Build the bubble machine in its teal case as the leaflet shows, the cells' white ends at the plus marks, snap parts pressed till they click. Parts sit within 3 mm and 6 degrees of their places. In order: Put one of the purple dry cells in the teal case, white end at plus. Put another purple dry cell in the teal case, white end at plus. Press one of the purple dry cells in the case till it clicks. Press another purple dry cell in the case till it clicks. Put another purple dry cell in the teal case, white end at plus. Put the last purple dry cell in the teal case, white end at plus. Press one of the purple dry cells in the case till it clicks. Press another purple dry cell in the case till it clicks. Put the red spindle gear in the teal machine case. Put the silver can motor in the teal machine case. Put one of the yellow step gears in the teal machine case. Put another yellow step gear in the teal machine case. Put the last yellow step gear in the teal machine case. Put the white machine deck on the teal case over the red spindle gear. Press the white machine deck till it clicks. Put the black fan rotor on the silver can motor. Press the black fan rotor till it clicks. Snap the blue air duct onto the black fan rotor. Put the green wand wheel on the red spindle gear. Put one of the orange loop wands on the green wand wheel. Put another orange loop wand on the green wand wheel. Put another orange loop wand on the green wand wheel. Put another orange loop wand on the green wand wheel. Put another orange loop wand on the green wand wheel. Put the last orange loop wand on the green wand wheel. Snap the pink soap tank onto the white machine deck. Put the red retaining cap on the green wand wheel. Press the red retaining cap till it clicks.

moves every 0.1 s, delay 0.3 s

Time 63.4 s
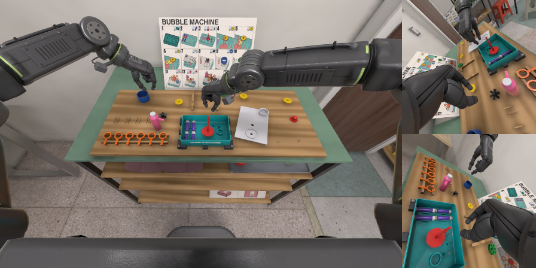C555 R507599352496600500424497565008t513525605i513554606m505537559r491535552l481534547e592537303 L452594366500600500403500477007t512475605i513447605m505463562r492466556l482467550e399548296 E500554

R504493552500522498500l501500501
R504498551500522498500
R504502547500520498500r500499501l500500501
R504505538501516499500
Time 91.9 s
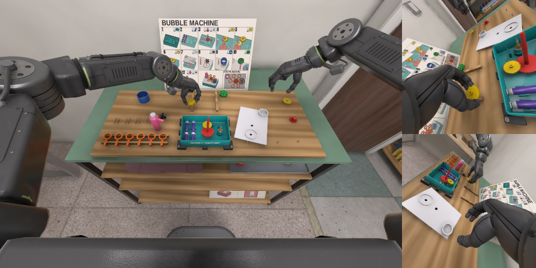C555 R571595367500600500404500526041t513512604i520566605m505566605r492534556l482533550e609549291 L493611367500600500411500455028t513483605i520443605m506442605r492466549l482466544e419549308 E500554

L530519470499512499500
L521517479499509499500
L511511488
hold
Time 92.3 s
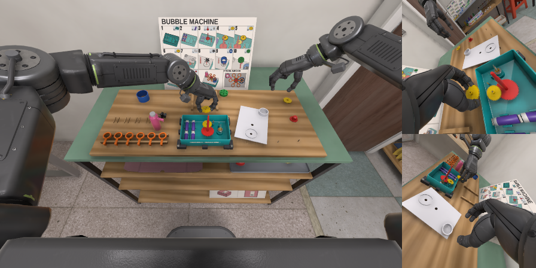C555 R571593367500600500404500526041t513512604i520566605m505566605r492534556l482533550e608549291 L507612354499600500404499471028t512483605i520443605m506442605r491465548l482465543e425548310 E500554

hold
hold
L499499498
hold
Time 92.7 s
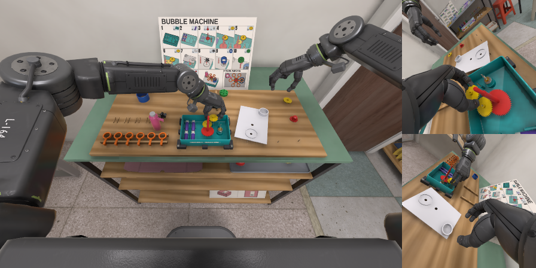C555 R571593367500600500404500526041t513512604i520566605m505566605r492534556l482533550e608549291 L511615351500600500403500477028t512483605i520443605m506442605r492465547l482465543e427550311 E500554

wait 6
L499501499
L500503498
L500504498
L499504498
L499505499
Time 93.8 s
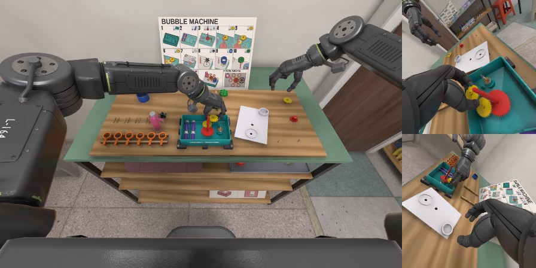C555 R571593367500600500404500526041t513512604i520566605m505566605r492534556l482533550e608549291 L511616350500600499403500477028t512483605i520443605m506442605r492465547l482465543e427551311 E500554

L499506499
hold
Lt502487497i500506499r500499500
hold
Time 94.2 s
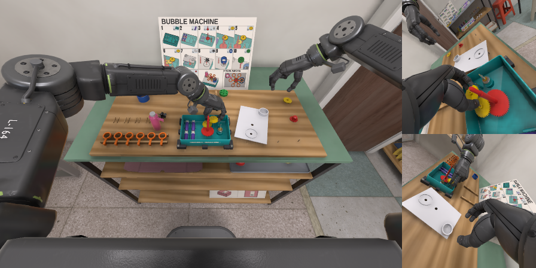C555 R571593367500600500404500526041t513512604i520566605m505566605r492534556l482533550e608549291 L512617350500600499403500477028t512483605i520443605m506442605r492465547l482465543e427552311 E500554

hold
R503503502500503500500t500495500i500505500m500506500 L499501499t501493499i499503499m500504499
R508508505500507500500t500493500i500507500m500507500 Lt499500500i499500500m500501500r500501500
R516515511500513500500 Lt500501500i500499500m500499500
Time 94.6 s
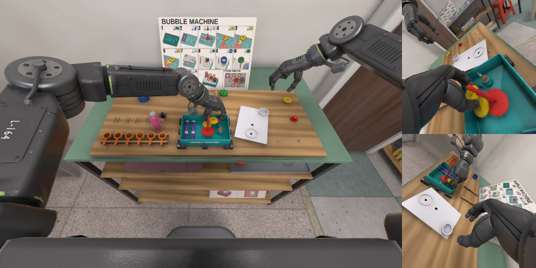C555 R571593367500600500404500526041t513512604i520566605m505566605r492534556l482533550e608549291 L512618350500600499403500477028t512483604i521443605m506441605r492464547l482465543e427552311 E500554

R522520515500518500500t500497500 Lt500502500i500499500m500498500
R525524519500521500500 Lt500502500i500498500m500498500
R527526520500523500500e498509504 Lt500503500i500497500m500497500
R528527521501523499500e495508505 Lt500506500i500494500m500494500r500500503l500501503
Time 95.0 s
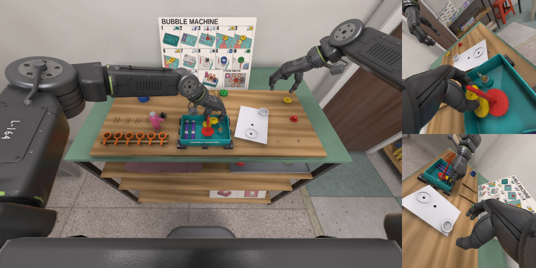C555 R574597370500600500406500535054t513506604i520573605m506572605r492534556l482533550e608551291 L512618350500600499403500477031t512484604i520441605m506440606r492465547l482465543e427552311 E500554

R529527520501524499500 L498499499t501505500r500501503
R529526520501524499500 L493490499t501505501l501502505
R529526520501524500500 L485478500i500498500r500501505l500501503e488487496
R528526520501523500500 L471467502501499500500t500499500m500500499l500500502
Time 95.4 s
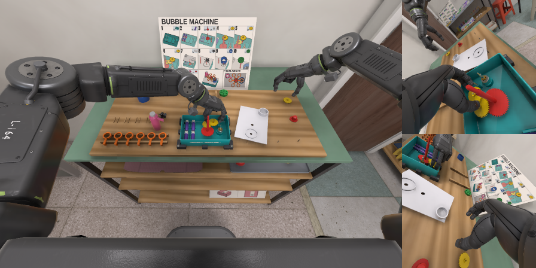C555 R582605376499600499416500555055t513506604i520573605m505573605r492534556l482533550e608553292 L512619350500600499403500477036t512486604i520438605m506436606r492465548l482465543e427552311 E500554

R526524519501522499500 L458461504500498500500t500497500l500500501
R521519515501518499500 L447460505500497500500r500500502l500500501
R515514511501514499500 L441462506500497500500l500500501
R508507506 L437466506500497500500l500500501e458490477
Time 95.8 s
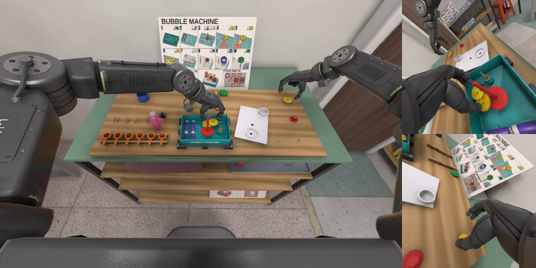C555 R593615384499600500436500577055t513505604i520573605m505573605r492534556l482533550e604558295 L506611351500600500403500476043t513490605i520434605m506433605r492466554l482466548e420547308 E500554

L435469506500497500500e460491475
L433473506499497500500l501501501
L432478506499497500500
L431486507
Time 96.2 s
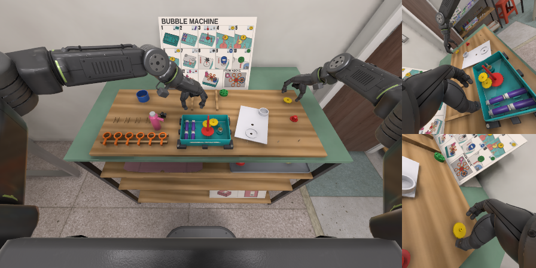C555 R598619388499600500448500586055t513505604i520573605m505573605r492534556l482533550e601560297 L487600353500600501404501473041t513488605i520434605m506433605r492467555l482467549e406543300 E500554

L433493507500498501500e474505478
L444499505500498501500
L459502504500498501500
L476502501
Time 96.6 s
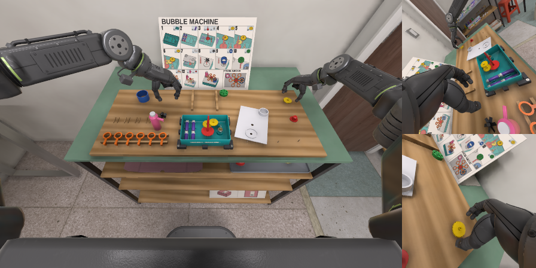C555 R598620388500600500449499586055t513505604i520573605m505573605r492534556l482533550e602561297 L465593355501600500405501470041t513488605i520434605m506433605r492467555l482467550e395544292 E500554

hold
hold
L499500499
hold
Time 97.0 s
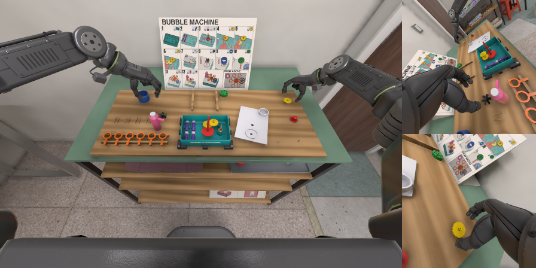C555 R598620388500600500449499586055t513505604i520573605m505573605r492534556l482533550e602561298 L453594357500600500405500468041t513488605i520434605m506433605r492467555l482467550e391545288 E500554

hold
R499507498t500506500i500495500m500495500
R499514498
R498518498i500495500m500495500
R499517498t500505500i500495500m500495500
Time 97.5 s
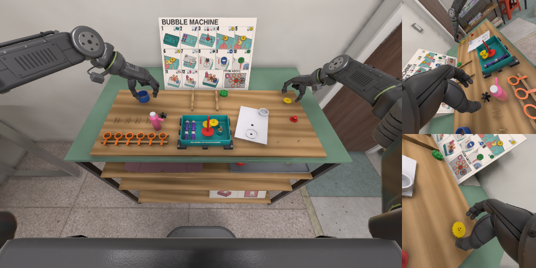C555 R598620388500600500449499586055t513506604i520573605m505573605r492534556l482533550e602561297 L452594357500600500405500468041t513488605i520434605m506433605r492467555l482467550e391546288 E500554

R499510498i500495500m500495500
Rt500504500i500495500m500495500
Rt500504500i500495500m500495500
Rt500504500i500495500m500495500
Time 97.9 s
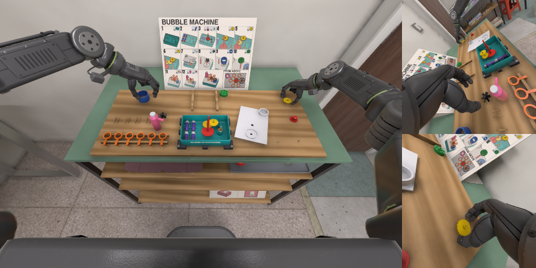C555 R598626388500600500449500586039t513513604i520565605m505565605r492534556l482533550e600564298 L452594357500600500405500468041t513488605i520434605m506433605r492467555l482467550e391546288 E500554

Rt500504500i500495500m500495500
Rt500499500i500494500m500495500
Rt500502500i499498500m500499500
Rt500508499i499498499m500498499r500500499l500500499
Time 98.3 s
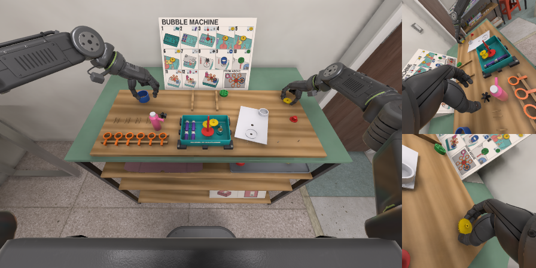C555 R598626388500600500449499586031t513516605i520560606m505559605r492534556l482533550e600564298 L452594357500600500405500468041t513488605i520434605m506433605r492467555l482467550e391546288 E500554

Rt501514497i499497498m500497498r500500497l501500498
R499498498t501514497i500495498
R496491497t501513497i499493498m500494498l501500498
R491484494500499500500i499492499r500500498l501500498
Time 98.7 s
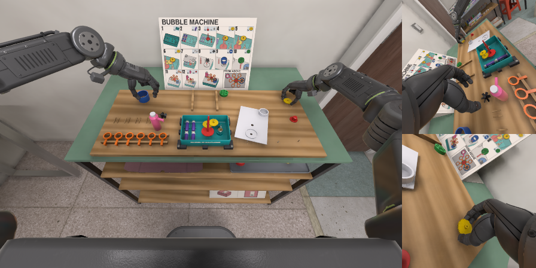C555 R598626388500600500449499586029t513517604i520559605m505558605r492534554l482533549e600564298 L452594357500600500405500468041t513488605i520434605m506433605r492467555l482467550e391546288 E500554

R479479488500496500500r500500498
R465479481500494500500r500500498l500500498e519477486
R452479475500491500500e519475484
R445479471500490500500r500500498l500500498e516477487
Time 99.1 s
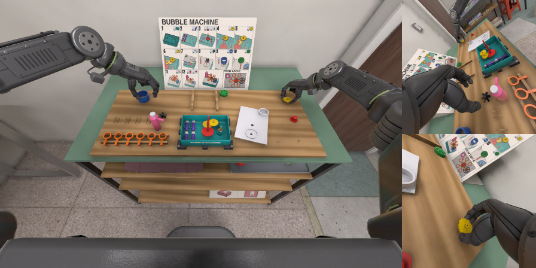C555 R595623387500600501448499585028t513518604i520559605m506558605r492533552l483533547e603562296 L452594357500600500405500468041t513488605i520434605m506433605r492467555l482467550e391546288 E500554

R441479469499489500500
R440479469499489501500
R439480469499488501500r500501498l500501499
R439481469499488501500
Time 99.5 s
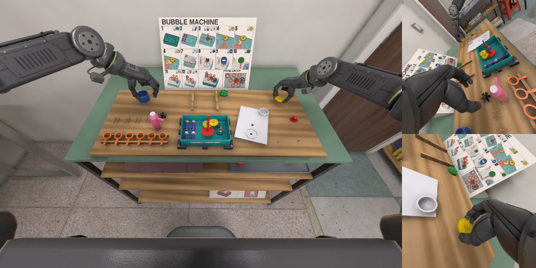C555 R579616379501600501439500579028t513518604i520559606m506558605r492533550l482533545e609553291 L452594357500600500405500468041t513488605i520434605m506433605r492467555l482467550e391546288 E500554

R439482469500488501500e497484502
R439483469500489500500
R438486468500489500500
R438491468499489500500t501512498r500501499l500501499
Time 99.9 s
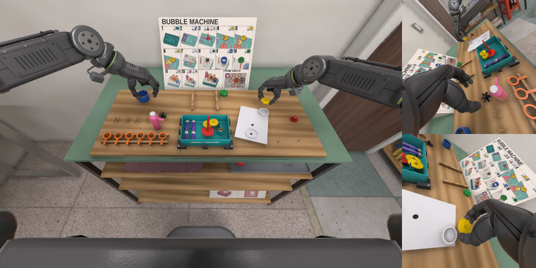C555 R562610370500600501430500572028t513518604i520559606m506558605r492534548l482534544e611550289 L452594357500600500405500468041t513488605i520434605m506433605r492467555l482467550e391545288 E500554

R438499468499489501500
R439507469499489501500e479494519
R442515470500489501500
R446520472500489500500r499501500
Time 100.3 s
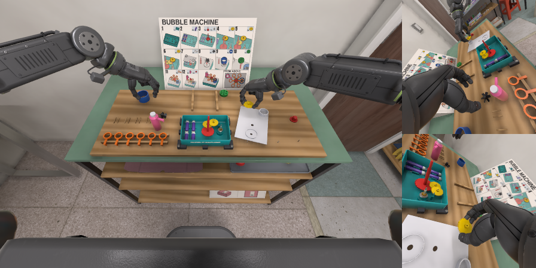C555 R542607360501600501422500563028t513518604i520559605m506558605r492535547l482534543e608545291 L452594357500600500405500468041t513488605i520434605m506433605r492467555l482467550e391546288 E500554

R457519477500491500500
R469514483500493501500
R483508490
hold
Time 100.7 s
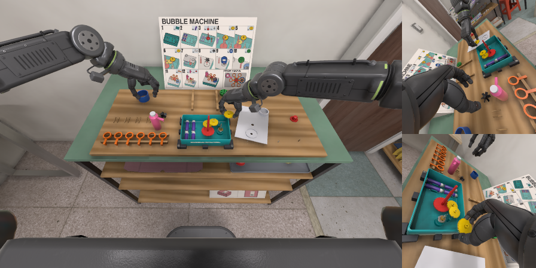C555 R521612350500600500414500552028t513517604i520559605m506558605r491536547l482535543e600543299 L452594357500600500405500468041t513488605i520434605m506433605r492467555l482467550e391545288 E500554

hold
hold
R500500499
hold
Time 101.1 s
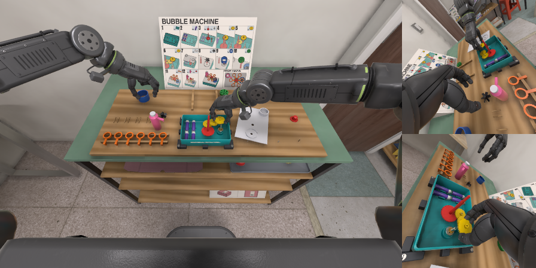C555 R517614347499600500413499549028t513517604i520559605m506558605r491536547l482535543e598544300 L452593357500600500405500468041t513488605i520434605m506433605r492467555l482467550e391545288 E500554

hold
hold
R502500499
hold
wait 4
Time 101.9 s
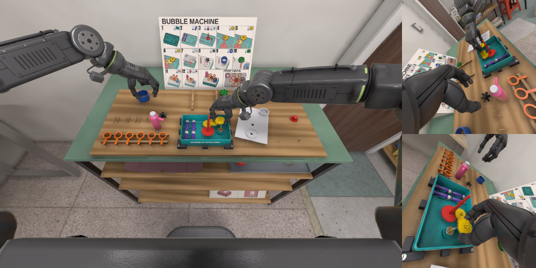C555 R517614348499600500413499549028t513517604i520559605m506558605r491536547l482535543e598544300 L452594357500600500405500468041t513488605i520434605m506433605r492467555l482467550e391545288 E500554

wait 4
R499500499
R499502500
R499503500
R500504500
R500506500
R500508499
hold
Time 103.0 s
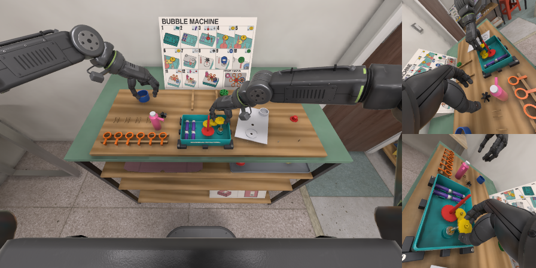C555 R517615348499600500413499549028t513517604i520559605m506558605r491536547l482535543e597545301 L452594357500600500405500468041t513488605i520434605m506433605r492467555l482467550e391545288 E500554

hold
hold
hold
R500501499t501510498i500495499m499496499
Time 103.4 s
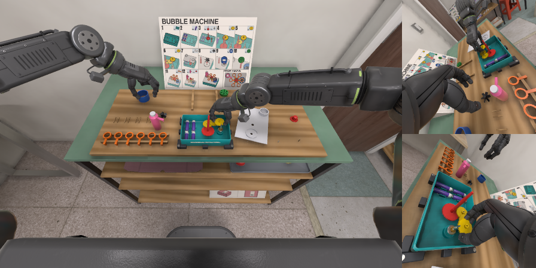C555 R517617348499600500413499549028t513517604i520559605m506558605r491536547l482535543e597546301 L452594357500600500405500468041t513488605i520434605m506433605r492467555l482467550e391545288 E500554

Rt500503500i500498500m500499500
Rt500499500i500501500m500501500
Rt500499500i500501500
Rt500498500i500502500m500502500
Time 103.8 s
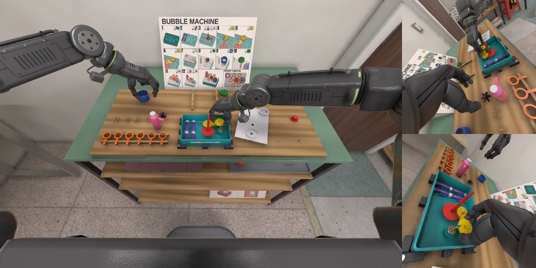C555 R517617348499600500413499549029t513517604i520559606m505558605r491536547l482535543e597546301 L452594357500600500405500468041t513488605i520434605m506433605r492467555l482467550e391545288 E500554

Rt500498500i500503500m500503500
Rt500495500i500506500m500506500r500499501l500500501
R500498499500501500500i500506500m500507500r500499504l501498502
R501490499500503500500t500497500r500499503l500498504
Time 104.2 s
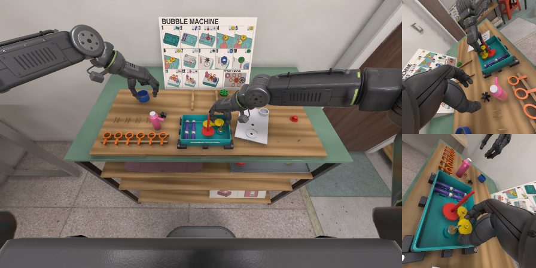C555 R517618348499600500413499549033t512515605i520561606m505560605r491536547l482535543e597546301 L452594357500600500405500468041t513488605i520434605m506433605r492467555l482467550e391545288 E500554

R502483499500506500500t500499500r500499506l500499503
R508481501500511500500l500500502e504485495
R516484505500516500500r500500504l501500501
R525490508500520500500l501500501
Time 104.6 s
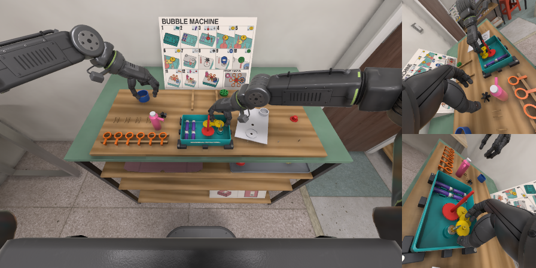C555 R517616348499600500414499550044t512511605i520567606m505567605r491534551l482533546e597545301 L452594357500600500405500468041t513488605i520434605m506433605r492467555l482467550e391545288 E500554

R530494510500523500500l500500501
R533496511500524500500l500500501
R533498512500525499500l500500501
R534498512500525499500l500500501
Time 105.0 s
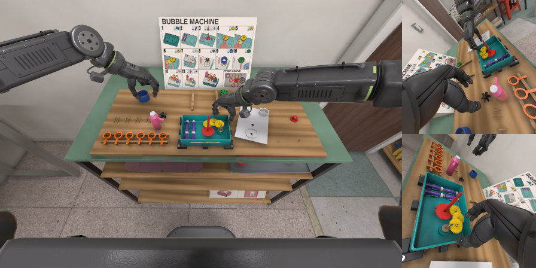C555 R522612350499600500424499565044t512511605i520567606m505567605r491534555l482533548e601542298 L452594357500600500405500468041t513488605i520434605m506433605r492467555l482467550e391545288 E500554

R533499512500526500500l500500501
R533499512500525500500
R533499512500525500500l501500501e506500494
R534500512500525499500
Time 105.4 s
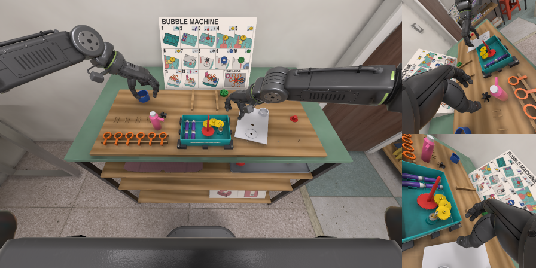C555 R533611354500600500446500584044t512511605i520567606m505567605r491534555l482533549e605543294 L452594357500600500405500468041t513488605i520434605m506433605r492467555l482467550e391545288 E500554

R534501511501525499500
R533503511501525499500
R533505511500525500500
R533506512500526500500
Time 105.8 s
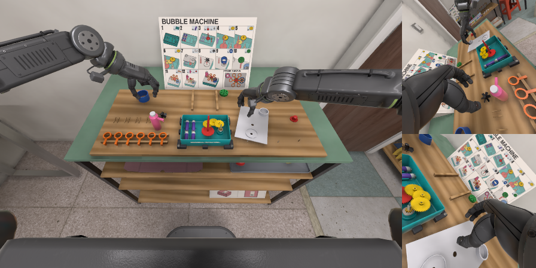C555 R544611359499600500472500596044t512511605i520567606m505567605r491534555l482533550e608543292 L452594357500600500405500468041t513488605i520434605m506433605r492467555l482467550e391545288 E500554

R533507511500526500500
R531509511500525499500
R529510510500523499500
R523509508500519499500e495504506
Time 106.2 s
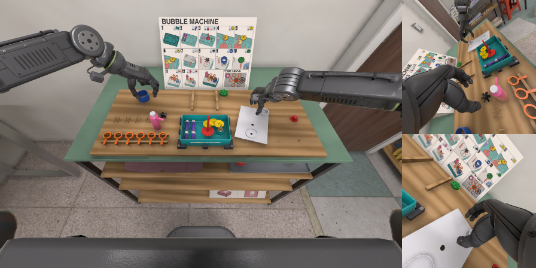C555 R554612363499600500497500600044t512511605i520567606m505567605r491534555l482533550e609544291 L452594357500600500405500468041t513488605i520434605m506433605r492467555l482467550e391545288 E500554

R517507505501514499500e495500505
R510504502501508500500e496499504
Re498499502
R501500500500501500500
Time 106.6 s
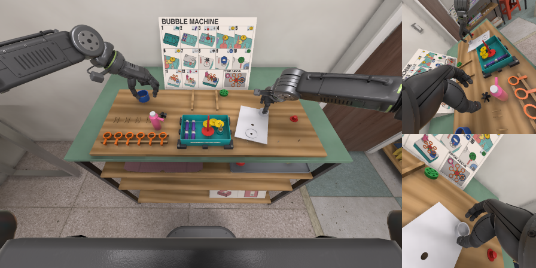C555 R564616367499600500526501597044t512511605i520567606m505567605r491534555l482533550e608547292 L452594357500600500405500468041t513488605i520434605m506433605r492467555l482467550e391545288 E500554

R500499499
hold
hold
hold
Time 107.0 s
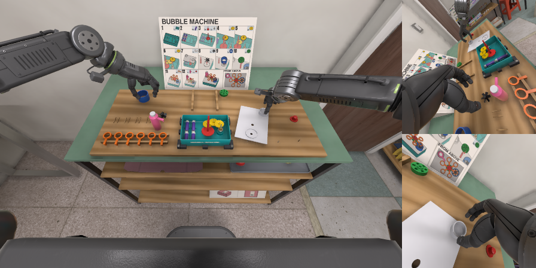C555 R566617367499600500530500595044t512511605i520567606m505567605r491534555l482533550e608546292 L452594357500600500405500468041t513488605i520434605m506433605r492467555l482467550e391545288 E500554

R499507499t500499500i499502500m500502500
R499514499
R499518500
R499516500
hold
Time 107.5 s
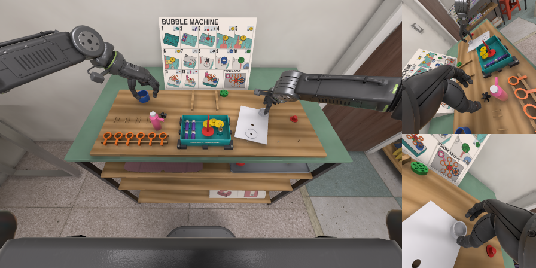C555 R566619367500600500530500595046t512510605i520569606m506569605r491534555l482533550e607547293 L452594357500600500405500468041t513488605i520434605m506433605r492467555l482467550e391546288 E500554

hold
R500501498
hold
hold
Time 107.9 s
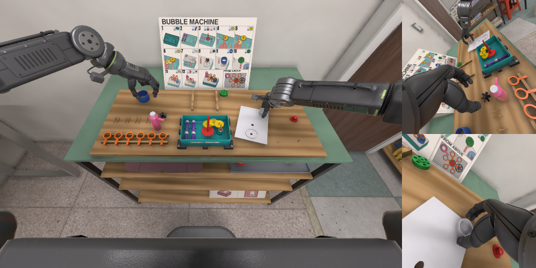C555 R565623367500600500530500595047t512510605i519569606m506569605r491534555l482533550e607549293 L452594357500600500405500468041t513488605i520434605m506433605r492467555l482467550e391546288 E500554

hold
R500500499t500505500i500496500m500495500
R500501499
Rt500505500i500495500m500495500
Rt500504500i500495500m500495500
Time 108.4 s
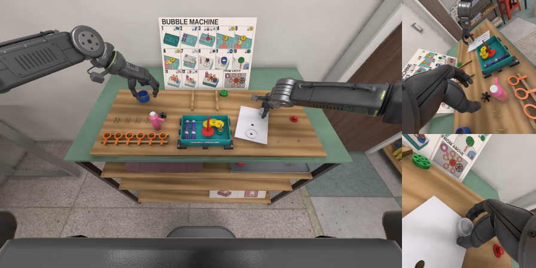C555 R565623367500600500530500595045t512511605i519568606m505568605r491534555l482533550e607550293 L452594357500600500405500468041t513488605i520434605m506433605r492467555l482467550e391546288 E500554

Rt500504500i500494500m500495500
Rt501500500i500494500m500498500
Rt501506499i500497499m500498499
Rt501517497i500493498m500493498r500500498l500500498
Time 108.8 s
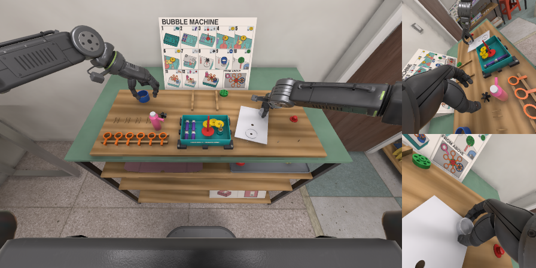C555 R565624367500600500530500595035t512514605i520562606m506562606r491534555l482533550e607550294 L452594357500600500405500468041t513488605i520434605m506433605r492467555l482467550e391546288 E500554

Rt502527492i499489496m499489496
R500498499t502528492i499487497m499488496r500500497
R498491499500499500500i498485497m499486496l501500498
R496483498500497500500t502523493i499487497m500488496r500500498
R489477497500491500500t501519495i499489498m500490497r500500498l501501498
R482473495501485500500i499490498r500500498l500500498
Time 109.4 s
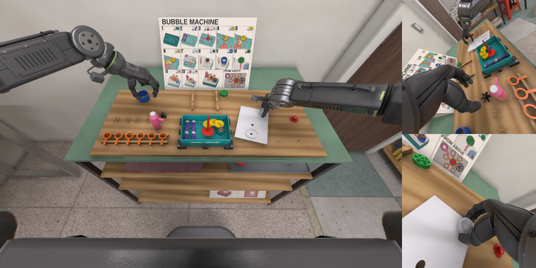C555 R565623367500600500530500595032t513517605i520561605m505561605r491534553l482533548e607549293 L452594357500600500405500468041t513488605i520434605m506433605r492467555l482467550e391546288 E500554

R475472494501479500500t501521494r500500498l500500498
R471471493500477500500t502524493i498488497m500489497r500500498l500500498
R469471493500476500500t502527492i498487496m500488496r500501498
R469472493500476501500t503528491i498486496m500487496r500501498l500501499e496484501
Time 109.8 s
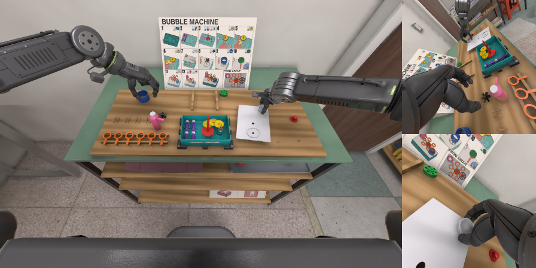C555 R561617366500600500520500598032t512516604i520560606m505561605r492534551l482533545e608547292 L452594357500600500405500468041t513488605i520434605m506433605r492467555l482467550e391546288 E500554

R468473493500475501500e495485502
R467474493500475501500r500501499l500501499
R466476492500475501500
R465478492500475501500
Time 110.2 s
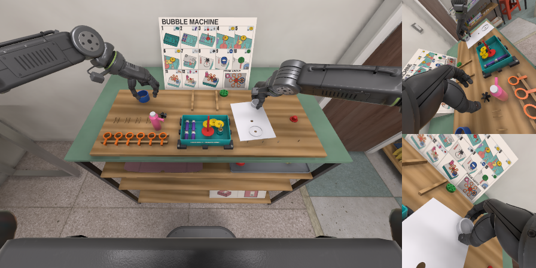C555 R550606364500600501489499599032t512516604i519560605m506561605r492535548l482534543e607541292 L452594357500600500405500468041t513488605i520434605m506433605r492467555l482467550e391546288 E500554

R464479492500476501500
R463481492500476500500
R463482491500476500500
R463483491500475501500
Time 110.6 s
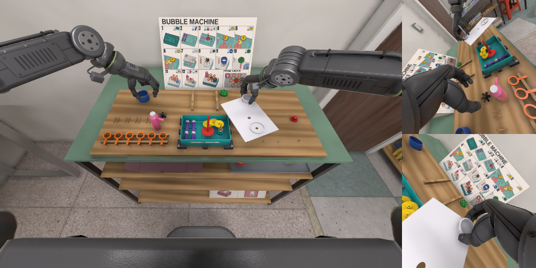C555 R538599362499600501461499592032t512516604i519560605m506561605r492535548l482535543e605538293 L452594357500600500405500468041t513488605i520434605m506433605r492467555l482467550e391545288 E500554

R463484491499475501500e483495513
R462484491499475501500
R461485492500476501500
R460488491500476501500
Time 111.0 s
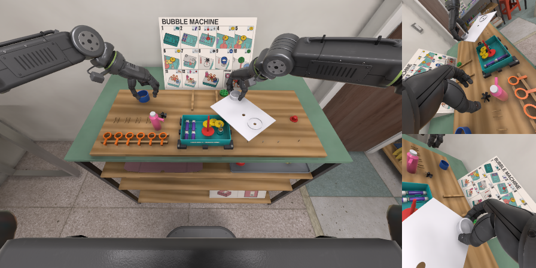C555 R526594359499600500437499578032t512516604i519560605m506561605r492535548l482535543e601537296 L452594357500600500405500468041t513488605i520434605m506433605r492467555l482467550e391545288 E500554

R460492491500476501500
R460496490500475500500
R460500490500475500500
R460504491500475501500e471513518
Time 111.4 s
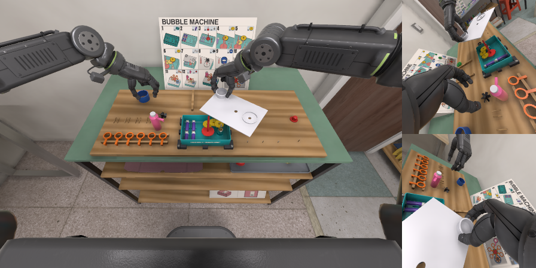C555 R515590357499600499420499560032t513516604i519560605m506561605r492535548l482535543e596537300 L452594357500600500405500468041t513488605i520434605m506433605r492467555l482467550e391546288 E500554

R461508491500476501500
R462511491500476501500
R465513491500477500500
R469514492500479500500
